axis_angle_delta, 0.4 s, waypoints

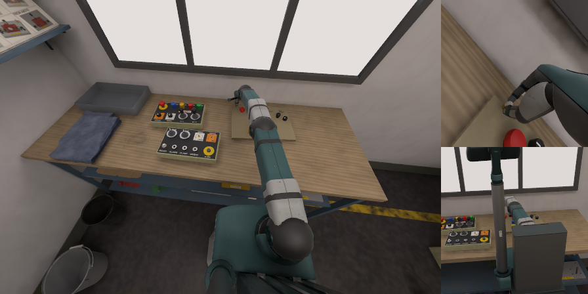R 874 144 56, 12 2 -99, 98 15 12, 1, tips 15 34 124, 16 56 125, 7 44 69. Base. Camera 12 180 747, 57 5 -82, 9 -100 0

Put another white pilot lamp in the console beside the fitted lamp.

position: -5.9 4.9 2.7; rotation: -0.02 0.26 0.97 4.6; gripper: 0.0; thumb: 0.1 1.1 -0.3; index: 0.2 -1.1 -0.4; middle: 0.0 0.0 -0.3
base: 0.0 0.0 0.0
